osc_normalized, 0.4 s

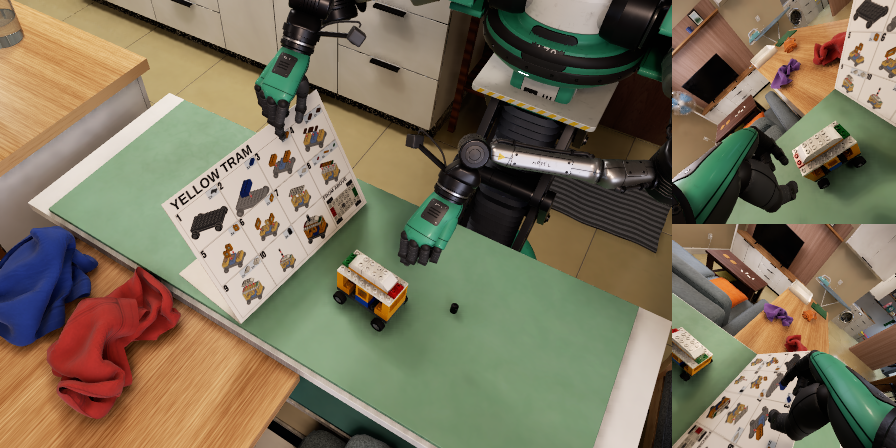R 501 -337 334, 0 0 -100, 100 0 0, 23, tips 15 20 124, 15 73 126, 7 44 74, -10 40 66, -21 39 60. L 537 -43 189, 0 -2 -100, -99 13 0, 14, tips 15 -26 124, 16 -67 125, 6 -44 74, -10 -40 66, -21 -39 59. Base. Camera 1111 146 1017, -53 -33 -78, -53 85 0

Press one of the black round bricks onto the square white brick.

[0.000, 0.000, 0.000, 0.000, 0.000, 0.000, 0.51, 0.000, 0.000, 0.000, 0.000, 0.000, 0.000, 0.000, 0.000, 0.000, 0.000, 0.000, 0.000, 0.000, 0.000, 0.000, -0.139, 0.394, -0.353, 0.008, -0.003, -0.012, 0.68, 0.000, 0.000, 0.000, -0.006, -0.001, -0.002, 0.000, 0.000, 0.000, 0.000, 0.000, 0.000, 0.000, 0.000, 0.000, 0.000, 0.000, 0.000]
